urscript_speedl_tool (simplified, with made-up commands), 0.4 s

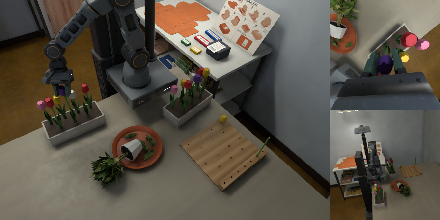R -409 769 719, 1 93 -38, -100 0 -3, 34. Base. Camera 1058, 4 77 64, 100 -5 0

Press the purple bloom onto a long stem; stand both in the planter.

speedl(in_tool([-0.026, 0.002, 0.069, 0.00, 0.00, 0.00]), a=5)
rq_move(179)
set_base([0.000, 0.000, 0.000])
